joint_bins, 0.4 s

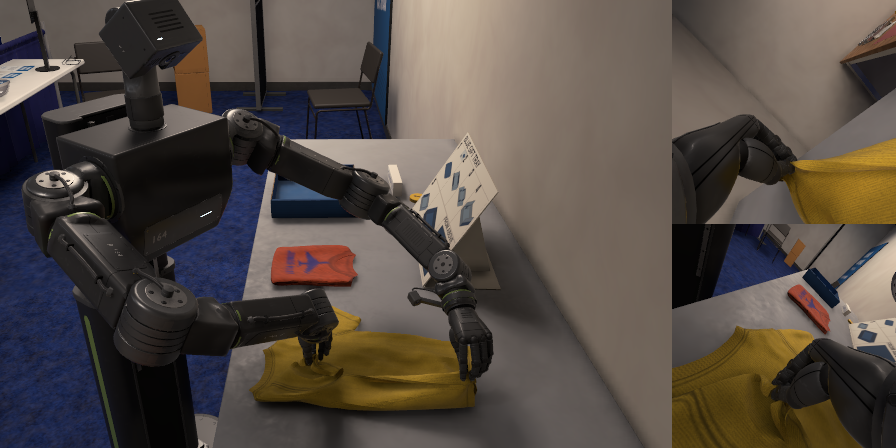R joints 79 15 -109 92 114 -47 -66, 372 66 32, 0 0 -100, -60 80 0, 0, tips 11 32 105, 18 41 105, 4 41 105, -11 38 102, -23 40 92. L joints 57 37 -67 67 113 -26 -54, 671 139 90, 32 -35 -88, -60 65 -47, 0, tips 11 -35 104, 18 -40 105, 3 -42 106, -10 -38 102, -24 -40 92. Torso joints 732. Base. Camera 939 -651 808, -51 73 -46, 82 58 1

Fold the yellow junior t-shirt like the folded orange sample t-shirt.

128 128 128 128 128 128 128 0 128 128 128 128 128 128 128 128 128 128 128 128 128 128 128 95 127 169 124 154 119 74 2 128 128 128 128 128 128 128 128 128 128 128 128 128 128 128 128 128 128 128
